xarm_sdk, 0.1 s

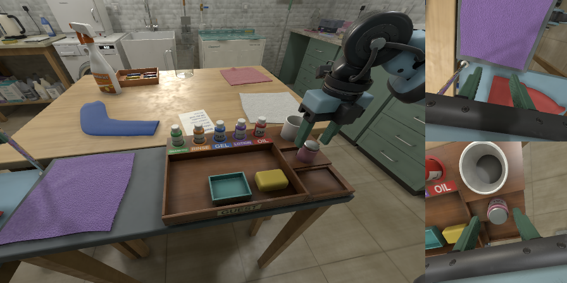R 481 -295 83, 0 1 -100, 1 -100 -1, 59. L 481 341 149, -1 0 -100, -100 -1 1, 49. Base. Head -9 42. Camera 234 -13 337, 73 -11 -67, -15 -99 0
right.set_servo_cartesian([481.0, -294.7, 82.5, -179.4, -0.1, 0.8])
right.set_gripper_position(453)
left.set_servo_cartesian([481.1, 341.4, 149.2, 179.5, 0.0, -89.4])
left.set_gripper_position(378)
base.move(0.0, 0.0, 0.0)
head.move(-8.8, 42.0)

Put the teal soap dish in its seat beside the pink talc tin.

right.set_servo_cartesian([473.3, -266.1, 96.5, -179.4, -0.1, 0.8])
right.set_gripper_position(507)
left.set_servo_cartesian([481.2, 341.4, 149.1, 179.5, 0.1, -89.5])
base.move(-0.2, 0.2, 0.0)
